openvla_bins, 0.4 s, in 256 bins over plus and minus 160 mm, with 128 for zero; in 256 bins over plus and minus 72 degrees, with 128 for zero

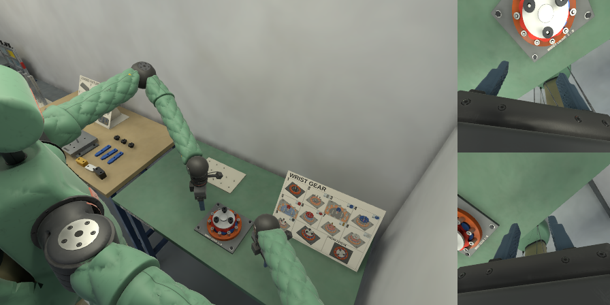R 130 400 1010, 2 74 67, 41 60 -68, 48. L -116 211 1182, 3 74 67, 5 67 -74, 80. Base. Camera 1159, -3 -74 -67

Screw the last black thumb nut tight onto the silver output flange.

128 128 128 128 128 128 110 97 108 124 128 128 128 186 128 128 128
